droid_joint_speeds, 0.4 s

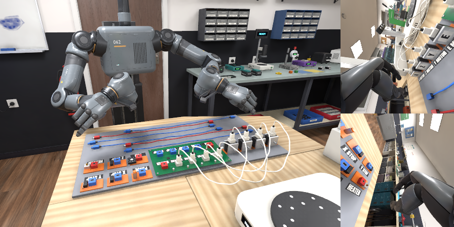R joints 22 30 -38 108 -32 -114 40, 524 -294 134, -11 -70 -70, 87 -41 28, 11, tips 17 27 124, 25 66 125, 6 44 75, -13 40 66. L joints 35 58 -52 104 -4 -83 50, 639 346 128, 18 69 -70, -96 -3 -27, 10, tips 17 -27 124, 25 -65 125, 6 -43 74, -13 -40 66. Torso joints 689. Base. Camera 1166 -267 444, -83 39 -41, 43 90 -1

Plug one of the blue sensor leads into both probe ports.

[0.01, -0.01, 0.01, -0.01, 0.00, -0.02, 0.00, 0.89, 0.000, 0.000, 0.000, 0.000, 0.000, 0.000, 0.000, 0.000, 0.000, 0.000, 0.000, 0.000, 0.00, -0.01, 0.00, 0.00, 0.00, 0.00, 0.00, 0.89, 0.000, 0.000, 0.000, 0.000, 0.000, 0.000, 0.000, 0.000, 0.000, 0.000, 0.000, 0.000, 0.000, 0.016, 0.001, 0.165]
